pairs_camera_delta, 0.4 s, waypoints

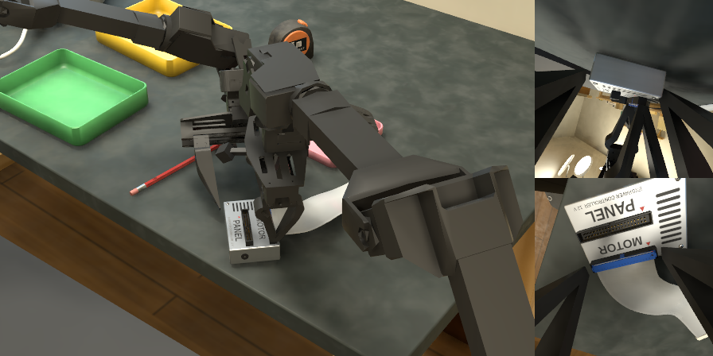R 8 44 945, 1 79 61, -12 -61 78, 66. L -27 24 997, 10 95 -29, 99 -7 9, 66. Camera 662, -1 -79 -62

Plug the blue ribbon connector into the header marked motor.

R: position x=+2 y=-3 z=-23 rotation rx=-0.6 ry=+0.3 rz=-0.2 | L: position x=+0 y=-4 z=-1 rotation rx=-0.1 ry=-0.1 rz=+0.1
